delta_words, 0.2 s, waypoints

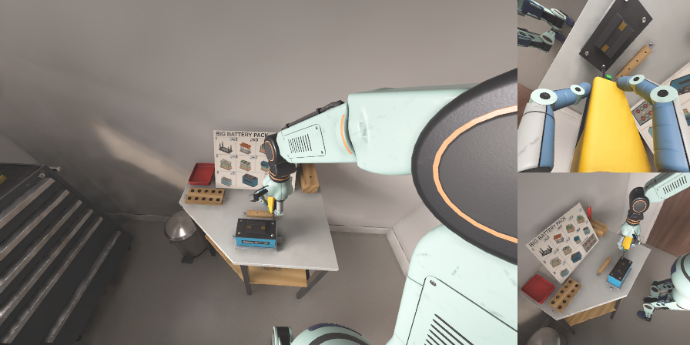R 58 512 337, 0 100 1, -11 -1 99, 40, tips 0 -26 145, 30 10 145, -21 15 145. Base. Camera 741, 0 72 69, 100 0 0

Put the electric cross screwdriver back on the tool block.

R up 3 ccw 1 close 14t500521491i468489485m524484485 B500500500
